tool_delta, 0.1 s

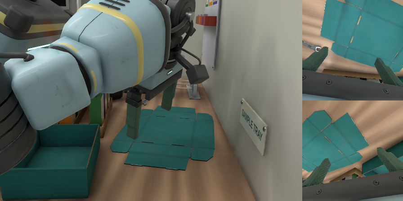R 3 186 550, -10 95 30, -54 20 -82, 110. L 24 165 832, 0 100 0, -6 0 -100, 110. Base. Camera 1124, 0 27 96, 100 -2 0

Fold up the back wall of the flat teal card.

R492471502493504486500 L500500500 B500500500
